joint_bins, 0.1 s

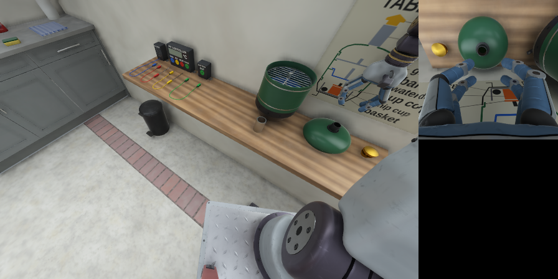R joints 30 29 97 1 55 -92, 738 -283 194, 0 1 -100, 48 88 1, 47, tips 18 -32 146, 18 32 147, -18 32 147, -18 -32 147. Torso joints 479. Camera 247 199 559, 56 7 -82, 13 -99 0

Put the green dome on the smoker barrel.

129 133 130 128 121 127 96 128 128 128 128 128 128 128 128 128 128 128 128 128
